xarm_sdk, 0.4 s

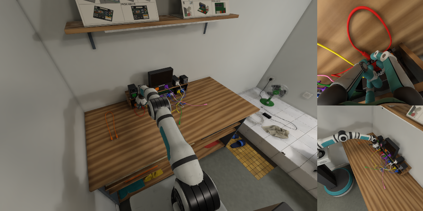R 867 -47 39, 31 1 -95, 95 4 31, 34, tips 0 28 100, 15 -5 147, 15 20 146, -13 18 145, -15 -5 147. Base. Camera 19 153 835, 67 -30 -68, -41 -91 0
arm.set_servo_cartesian([866.5, -46.8, 38.9, 161.8, 0.1, 92.1])
arm.set_gripper_position(183)
arm.move_thumb(0.0, 28.1, 99.6)
arm.move_index(14.6, -4.7, 146.8)
arm.move_middle(15.0, 19.7, 146.4)
arm.move_ring(-12.5, 18.4, 145.4)
arm.move_little(-14.7, -4.6, 146.8)
base.move(0.0, 0.0, 0.0)

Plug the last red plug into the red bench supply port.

arm.set_servo_cartesian([867.7, -46.9, 39.3, 162.1, 0.0, 92.1])
arm.set_gripper_position(133)
arm.move_thumb(0.0, 28.0, 99.6)
arm.move_index(12.4, -3.7, 146.5)
arm.move_middle(8.1, 15.3, 146.4)
arm.move_ring(-9.5, 13.0, 145.4)
arm.move_little(-12.4, -3.6, 146.5)
base.move(0.1, 0.0, 0.0)
